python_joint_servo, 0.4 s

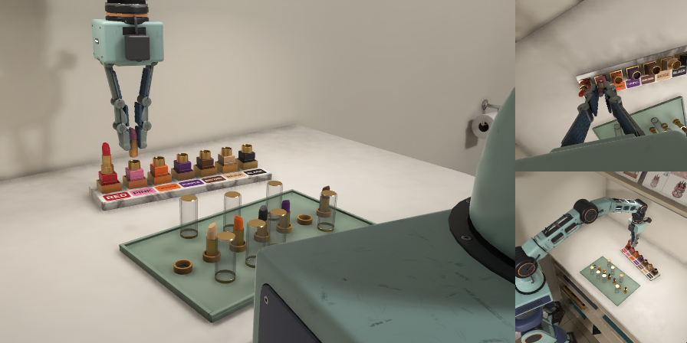R joints -10 65 -5 47 5 68 0, 702 89 100, 0 0 -100, 10 -99 0, 14. Torso joints 403. Camera -92 263 328, 84 -43 -34, -44 -90 4
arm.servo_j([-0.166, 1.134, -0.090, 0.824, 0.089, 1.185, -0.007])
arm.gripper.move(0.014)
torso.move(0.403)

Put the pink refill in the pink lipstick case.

arm.servo_j([-0.167, 1.144, -0.089, 0.831, 0.089, 1.169, -0.006])
arm.gripper.move(0.012)
